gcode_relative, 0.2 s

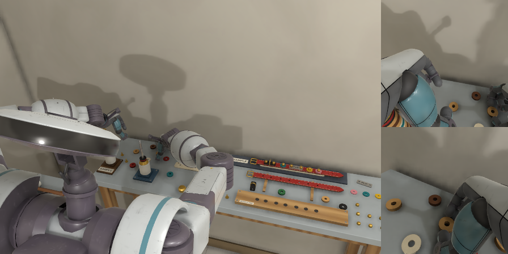R 910 206 819, -7 42 -90, 99 17 0, 18, tips 24 31 133, 26 83 135, 9 55 93. L 844 335 982, 20 -36 -91, -86 -50 1, 29, tips 24 -24 134, 24 -92 135, 9 -54 92. Camera -344 -437 1934, 78 28 -57, 29 -95 -7

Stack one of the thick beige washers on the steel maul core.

T1 G91 G1 X0.0 Y0.1 Z0.0 A0.0 B0.0 C0.0 S12.1
T1 M100 (thumb) -0.6 2.2 0.0
T1 M100 (index) 0.1 -3.9 0.0
T2 G91 G1 X0.0 Y0.1 Z0.0
